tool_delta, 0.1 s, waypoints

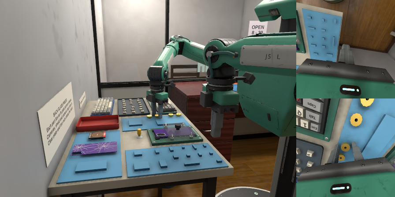R 40 358 958, 1 100 0, 63 0 -78, 35. L 180 240 506, -1 100 0, 16 0 -99, 0. Base. Camera 377, 0 27 96, 100 1 0

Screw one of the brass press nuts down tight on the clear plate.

R500500499500500501482 L500500500501500500501 B500500500
